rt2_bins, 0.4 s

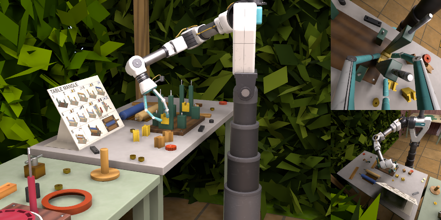R 383 -203 80, -51 11 -86, 24 97 -2, 34, tips 0 -25 199, 19 11 199, -20 11 199. Base. Camera 6 1903 634, 17 -96 -24, -98 -17 -1

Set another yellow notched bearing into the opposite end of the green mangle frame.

0 128 128 127 128 128 128 198 128 116 131 134 136 130 121 137 130 128 128 128
